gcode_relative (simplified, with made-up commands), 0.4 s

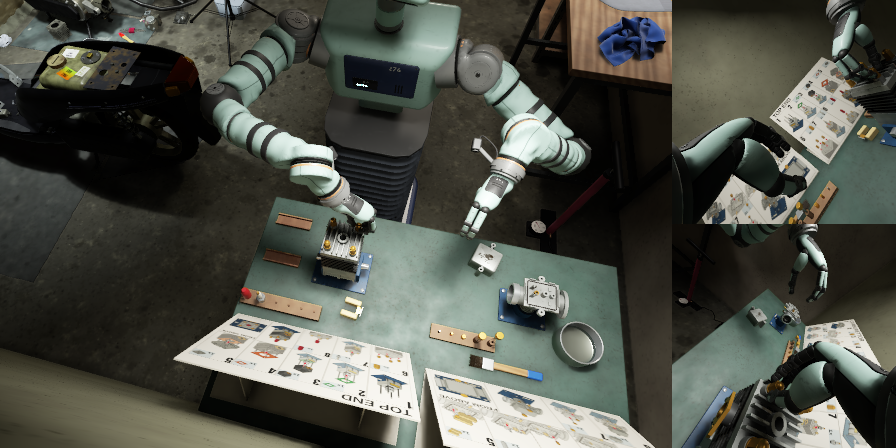R 541 39 204, 1 -1 -100, 20 98 -1, 9, tips 13 26 105, 20 48 106, 6 48 105. L 509 260 241, 41 -13 -90, -86 26 -43, 37, tips 12 -14 105, 17 -64 105, 4 -64 106. Base. Camera 933 94 969, -45 -12 -89, -24 97 -1

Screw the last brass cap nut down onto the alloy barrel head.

T1 G91 G1 X-0.8 Y-0.5 Z-0.2 A0.1 B0.2 C-47.5 S0.0
T1 M100 (thumb) 0.8 12.8 -4.1
T1 M100 (index) -1.1 -1.2 -1.5
T1 M100 (middle) -0.9 -8.9 -2.5
T2 G91 G1 X-0.1 Y0.0 Z0.1 A0.0 B0.0 C0.0 S37.1
